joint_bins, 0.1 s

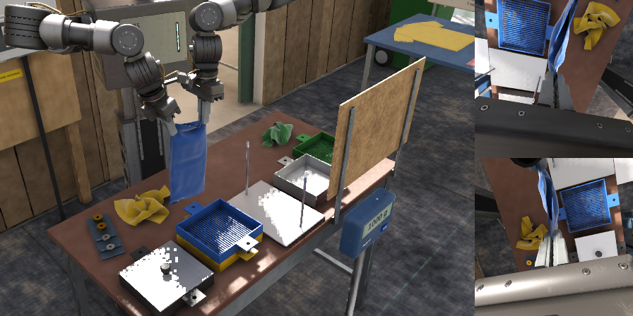R joints 115 24 -107 102 -59 30 67, 504 -87 360, -10 33 -94, 95 31 0, 3. L joints 116 8 -102 106 -70 20 118, 468 24 351, 3 -8 -100, -95 -31 0, 4. Torso joints 827. Base. Camera 1642 -446 1049, -75 37 -55, 44 90 1

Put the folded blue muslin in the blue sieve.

128 125 127 121 127 131 123 0 128 129 127 124 127 129 125 0 128 128 128 128
